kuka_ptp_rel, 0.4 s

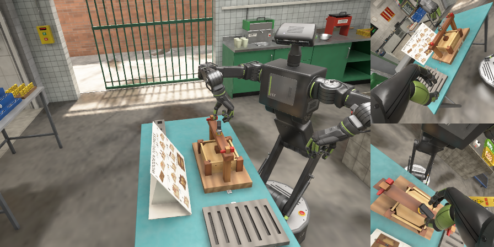R joints 98 26 -83 85 114 -101 -86, 457 -95 298, 29 -17 -94, -82 47 -34, 35, tips 15 22 125, 24 71 126, 6 72 125, -10 40 66, -21 39 59. L joints 81 85 -63 101 118 -80 -43, 403 381 310, 1 0 -100, -50 87 0, 19, tips 15 -30 125, 24 -64 126, 6 -64 125, -10 -41 66, -22 -39 59. Torso joints 456. Base. Camera 1233 695 903, -50 -71 -49, -80 60 -6

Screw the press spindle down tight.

R: PTP_REL {A1 -2.18, A2 1.61, A3 -1.00, A4 1.97, A5 -2.31, A6 5.77, A7 12.26}
R: GRIP(23.1)
R: SET_thumb({thumb_x 0.1, thumb_y 6.9, thumb_z 0.0})
R: SET_index({index_x 0.0, index_y -6.0, index_z 0.0})
R: SET_middle({middle_x 0.0, middle_y -3.9, middle_z 1.0})
L: GRIP(19.3)
